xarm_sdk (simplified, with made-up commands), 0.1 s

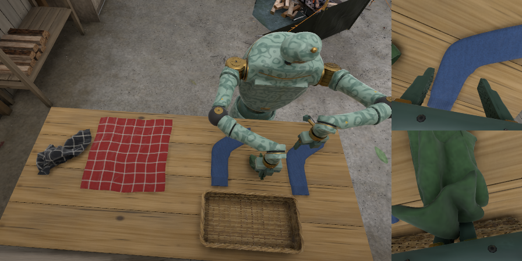R 636 -88 859, 15 -1 -99, 0 100 -1, 8. L 503 105 923, 0 0 -100, -16 99 0, 69. Base. Camera 982 -398 1900, -48 -2 -88, -7 100 1
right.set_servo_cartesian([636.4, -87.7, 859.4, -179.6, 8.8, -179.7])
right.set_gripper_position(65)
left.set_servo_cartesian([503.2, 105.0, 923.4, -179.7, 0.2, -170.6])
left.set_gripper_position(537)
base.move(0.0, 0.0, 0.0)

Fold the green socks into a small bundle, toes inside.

right.set_servo_cartesian([627.3, -87.2, 867.0, -179.8, 3.1, -179.7])
right.set_gripper_position(48)
left.set_servo_cartesian([503.2, 104.9, 923.4, -179.7, 0.2, -170.6])
base.move(-0.1, 0.0, 0.0)
